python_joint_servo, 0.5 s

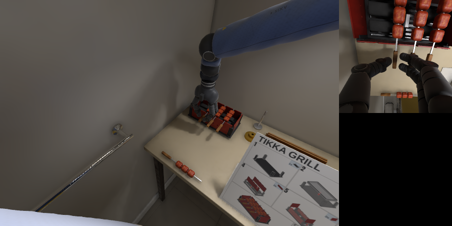R joints 116 -2 -122 96 -57 23 -74, 700 174 109, -1 -4 -100, -15 -99 4, 18, tips 0 -21 176, 15 20 178, -15 20 178. Torso joints 702. Base. Camera 129 40 662, 62 36 -69, 50 -87 0
arm.servo_j([2.027, -0.043, -2.129, 1.677, -0.991, 0.405, -1.287])
arm.gripper.move(0.018)
arm.move_thumb(0.000, -0.021, 0.176)
arm.move_index(0.015, 0.020, 0.178)
arm.move_middle(-0.015, 0.020, 0.178)
torso.move(0.702)
base.move(0.000, 0.000, 0.000)

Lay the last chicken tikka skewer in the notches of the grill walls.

arm.servo_j([1.988, -0.034, -1.984, 1.811, -1.087, 0.338, -0.606])
arm.gripper.move(0.023)
arm.move_thumb(0.000, -0.023, 0.176)
arm.move_index(0.015, 0.022, 0.178)
arm.move_middle(-0.015, 0.022, 0.178)
